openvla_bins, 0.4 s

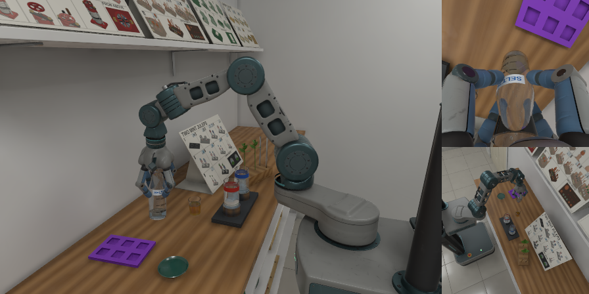R -210 138 932, -6 90 42, -77 -31 56, 52, tips 0 -36 156, 36 0 157, 0 35 157, -34 0 157. Base. Camera 564, -2 -95 -31

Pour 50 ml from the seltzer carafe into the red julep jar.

121 145 132 150 106 115 59 128 128 128 128 128 128 128 128 128 128 128 128 128 128 128
